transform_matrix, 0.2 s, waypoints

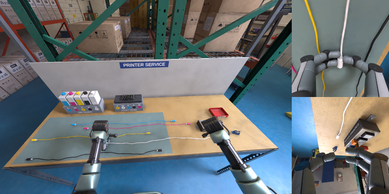R 438 -497 988, 23 -63 -74, 94 35 0, 22, tips 0 -20 129, 12 19 131, -12 19 131. L 459 259 859, 1 12 -99, -100 1 -1, 5, tips 0 13 128, 12 -7 128, -12 -12 130. Base. Camera 137 -6 1588, 75 -5 -66, -6 -100 0
right matrix: -0.255 0.938 0.233 0.438 0.700 0.345 -0.625 -0.497 -0.667 0.004 -0.745 0.988; gripper: 0.022; thumb: 0.000 -0.020 0.129; index: 0.012 0.019 0.131; middle: -0.012 0.019 0.131
left matrix: -0.010 -1.000 0.007 0.459 -0.993 0.010 0.116 0.259 -0.116 -0.006 -0.993 0.859; gripper: 0.005; thumb: 0.000 0.013 0.128; index: 0.012 -0.007 0.128; middle: -0.012 -0.012 0.130
base: 0.000 0.000 0.000

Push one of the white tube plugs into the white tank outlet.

right matrix: -0.255 0.938 0.233 0.438 0.699 0.345 -0.626 -0.497 -0.667 0.003 -0.745 0.988; gripper: 0.023; thumb: 0.000 -0.021 0.129
left matrix: -0.011 -1.000 0.004 0.459 -0.993 0.011 0.117 0.257 -0.117 -0.003 -0.993 0.864; gripper: 0.000; thumb: 0.000 -0.008 0.113; index: 0.012 0.011 0.118; middle: -0.012 0.007 0.118
